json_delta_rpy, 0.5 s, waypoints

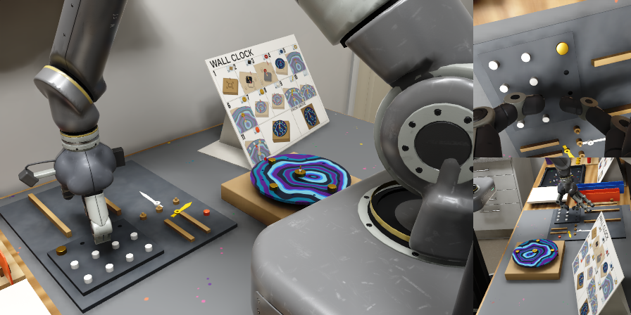R 576 175 57, 5 -2 -100, 98 -18 5, 18, tips 0 -22 158, 30 123 158, 0 20 161, -30 122 159. Base. Camera -107 379 529, 71 -55 -44, -62 -79 -1

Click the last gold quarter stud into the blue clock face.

{"arm": {"position": {"x": 26.0, "y": 62.9, "z": -8.3}, "rotation": {"roll": 0.3, "pitch": -0.2, "yaw": -1.9}, "thumb": {"thumb_x": 0.0, "thumb_y": -0.5, "thumb_z": 0.3}, "index": {"index_x": 0.0, "index_y": 2.4, "index_z": -2.3}, "middle": {"middle_x": 0.0, "middle_y": -0.7, "middle_z": -0.1}, "ring": {"ring_x": 0.0, "ring_y": 3.6, "ring_z": -3.6}}}
